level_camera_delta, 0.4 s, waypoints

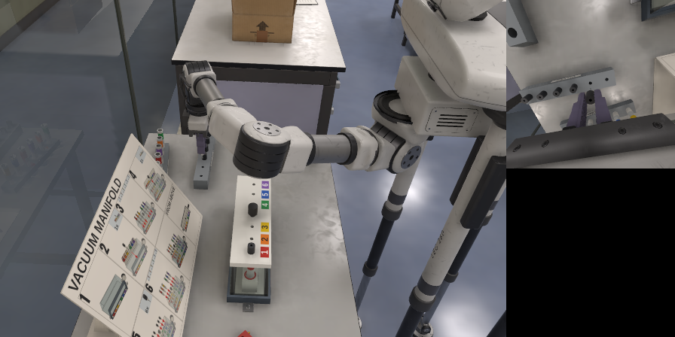R -121 719 955, 0 100 0, -3 0 -100, 15. Base. Camera 827, 2 64 77, 100 -3 0

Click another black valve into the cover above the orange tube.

R523436439500500500485 B500500500
